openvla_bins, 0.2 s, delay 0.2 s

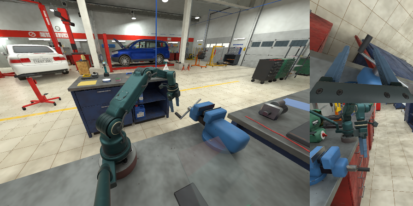R 137 30 704, 21 79 58, 64 -56 53, 57. Camera 1315, 0 -88 -47

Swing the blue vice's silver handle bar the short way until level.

132 135 134 133 154 138 172
